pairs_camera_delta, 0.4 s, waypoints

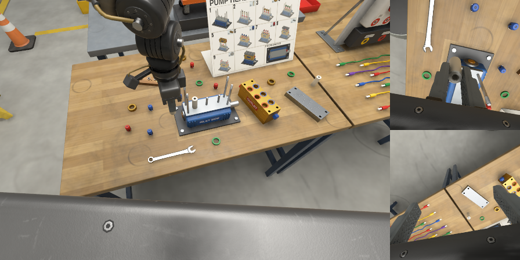R 525 -117 263, 0 50 87, -100 -4 3, 110. L -70 -76 541, 0 50 87, -26 -84 48, 19. Base. Head 3 60. Camera 620, 0 -50 -87

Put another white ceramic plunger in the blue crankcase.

R: position x=+1 y=+0 z=+1 | L: position x=+76 y=-38 z=-1 grip=-19 | base forward=+0 left=+0 turn_left=+0.0
